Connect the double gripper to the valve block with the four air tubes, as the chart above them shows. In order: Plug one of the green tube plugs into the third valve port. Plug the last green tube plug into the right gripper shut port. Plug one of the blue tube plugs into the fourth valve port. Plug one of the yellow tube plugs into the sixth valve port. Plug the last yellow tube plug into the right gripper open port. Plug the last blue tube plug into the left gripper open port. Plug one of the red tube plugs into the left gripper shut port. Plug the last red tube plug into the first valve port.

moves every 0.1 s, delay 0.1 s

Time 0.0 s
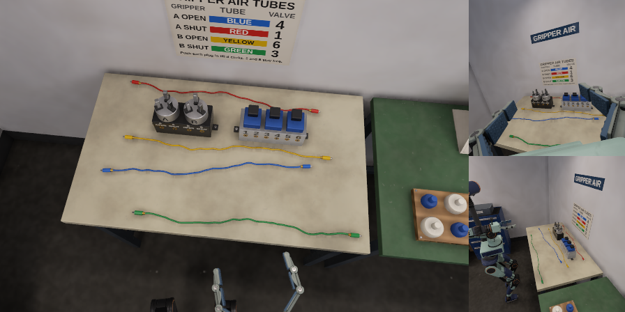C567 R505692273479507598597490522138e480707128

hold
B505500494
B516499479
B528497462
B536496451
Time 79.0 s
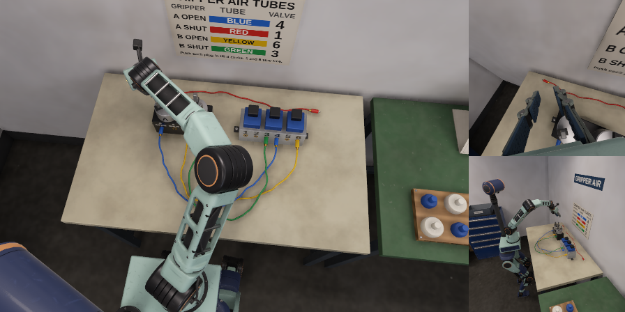C567 R419736424469577556588500548035e491663315

R489526524500488500500
R486531529500485500500
R485534530500485500500
R484535530500485500500
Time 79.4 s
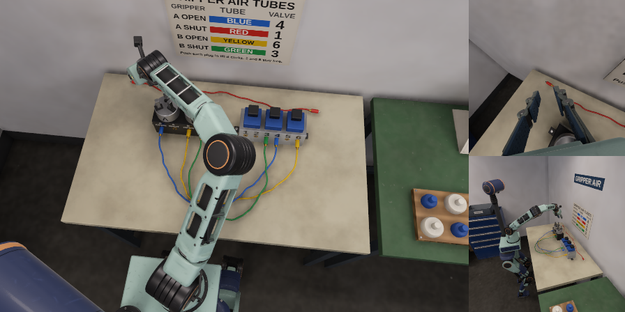C567 R415746433461577550579500561035e494677328

R484535531500484499500
R486536531500485499500
R486537528501486500500
R487539524501487500500
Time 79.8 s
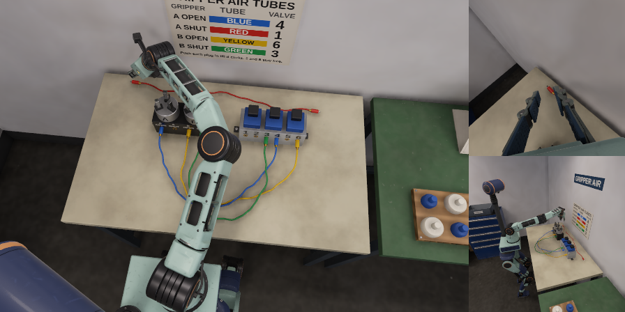C567 R407763448450578537560501580035e487702344

R492538516501492500500
R496533508501497500500
R500525504
R500518502
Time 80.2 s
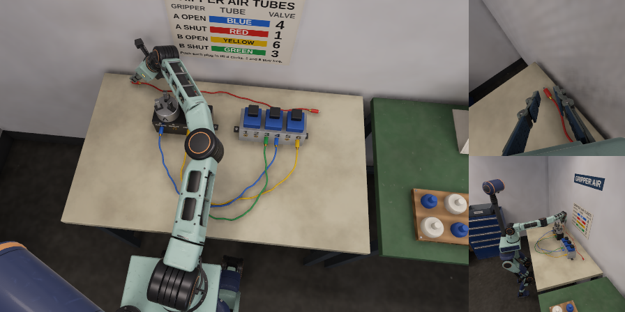C567 R404777454446578531551501586035e476719351

R500511501
R500505500
R500502500
hold
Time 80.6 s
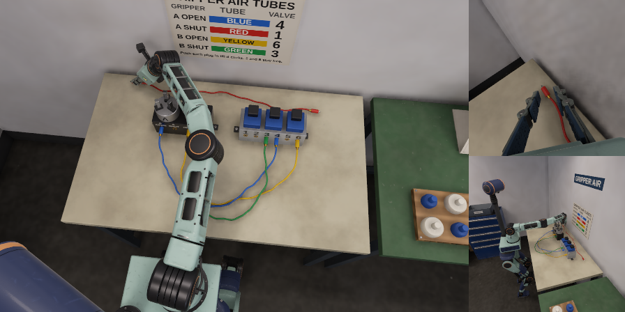C567 R404783454446578532551500586035e476722351

hold
hold
R497503502500496500505
R494507503500493500500
R492514503500492500500
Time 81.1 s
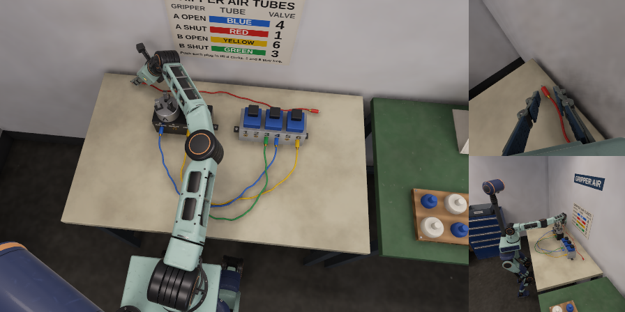C567 R404783454445578531550500587035e475723351

R492516502500493500496
R494514501500496500500
R497511501
R500507501
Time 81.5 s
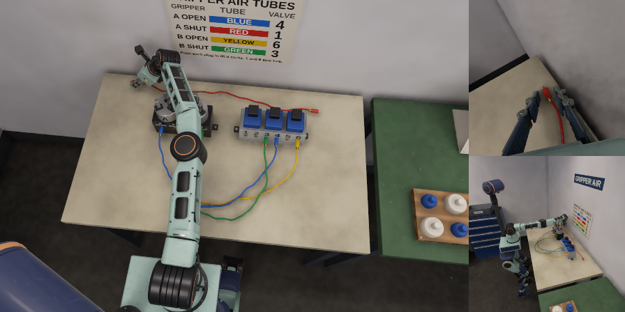C567 R400789455442578525541500591036e464730353

R500504501
hold
hold
R499503500500500499490
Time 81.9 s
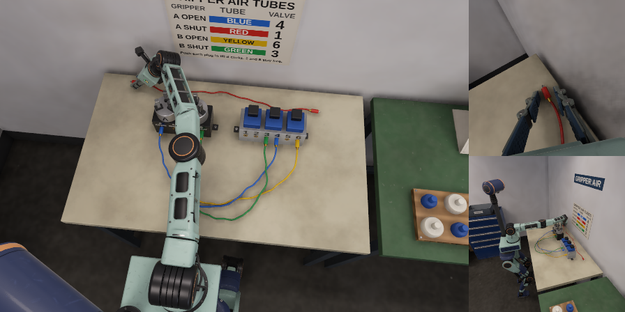C567 R400791455442577526541500591036e463731353

R499503500500500499490
R500503500500500500490
R501503502500500500470
hold
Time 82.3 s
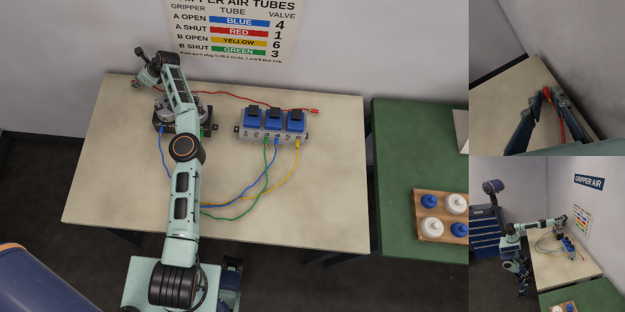C567 R400791455442578526540500591024e463731353

hold
hold
hold
hold
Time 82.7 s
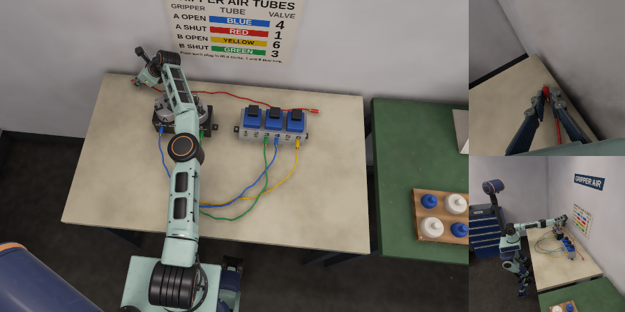C567 R400791456442578526540500591014e462731353

hold
R500491500
R500478499
R502461497500501500500
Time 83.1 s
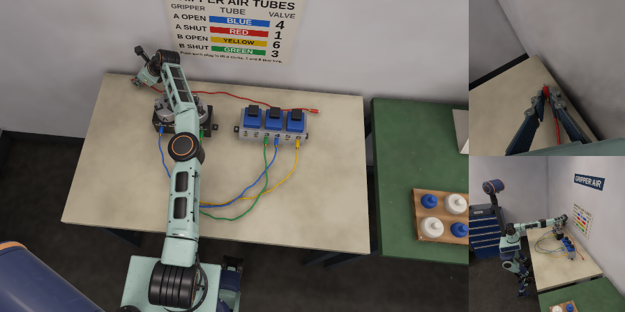C567 R400789456443578526541500591013e462730353

R504451495500502500500
R508446491500502500500
R511448488500503501500
R518451487500505501500
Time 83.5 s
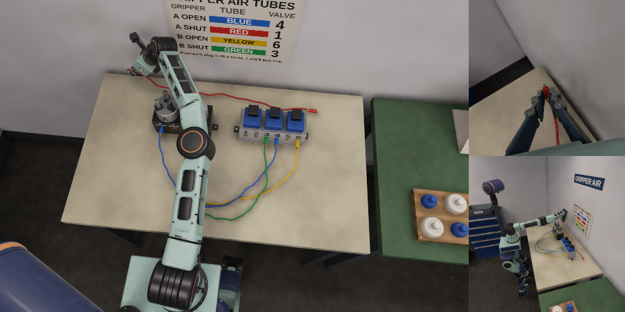C567 R403768453444578528544499590013e471718351

R525455486499507501500
R533461486499509500500
R539466487499510500500e535467477
R544470488500511500500
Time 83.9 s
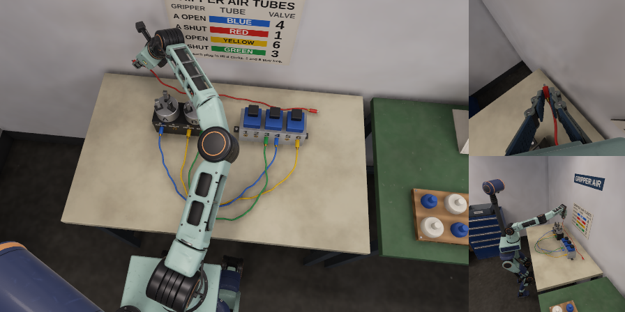C567 R413751448447578534553499585013e487703345

R546473489500511500500
R546474490499511500500
R547474490499512500500
R547476489499513500500
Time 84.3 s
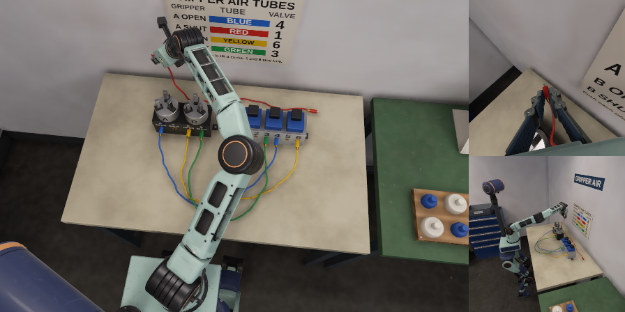C567 R435737442454578543568500573013e501691333

R547479488500514500500
R549482486500515500500
R550485484499516500500
R550489484499517500500
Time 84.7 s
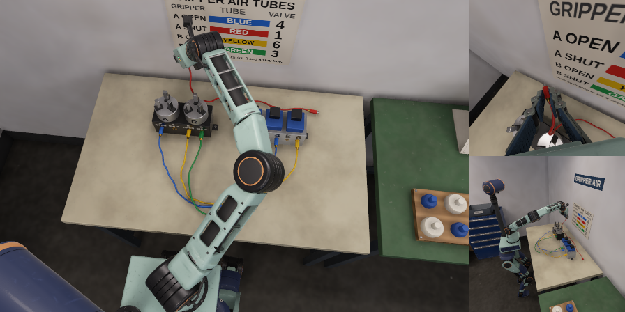C567 R456729437464577553583500556013e510681319

R549493482499518499500
R545498478500518499500
R539501472500518500500
R529507463499518500500e488466456
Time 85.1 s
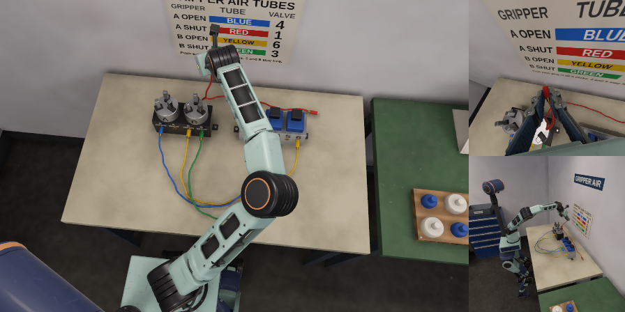C567 R476726428480577560595500532013e514670303

R519512456499517499500e478463456
R508515452497514499500e473465458
R501517450495511500500
R496516448493509500500
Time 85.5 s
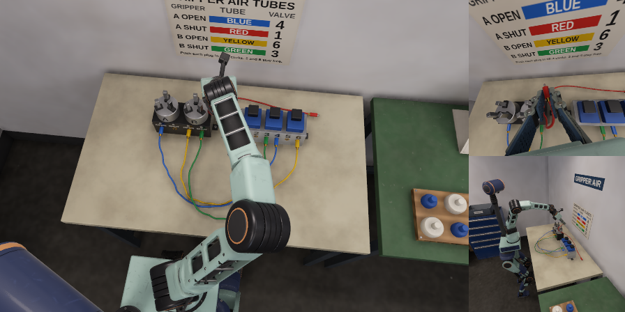C567 R484732408495578562600500509013e506655284

R493514447490508500500
R486510450488506500500
R478509454487504500500e489493482
R465506465490502500500e492496491
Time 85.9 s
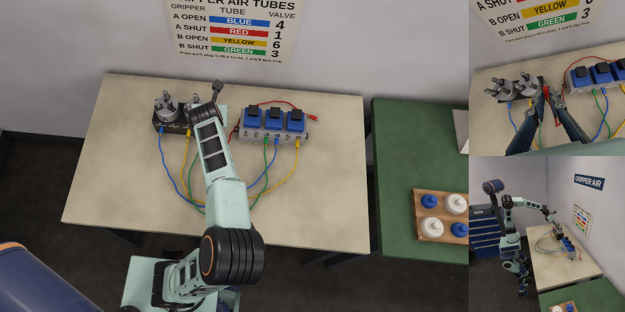C567 R479737386502586551600500497013e495646270

R455504478494501500500
R448505491498500500500
R446507500502499500500e475493512
R454515503504499501500
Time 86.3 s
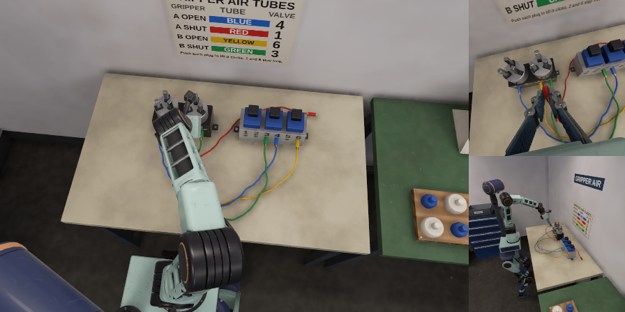C567 R460740378503589546600499495013e486643269

R463525502505499501500
R474527502505499501500
R485524501505500500500e475498510
R493523501504500500500e491501513
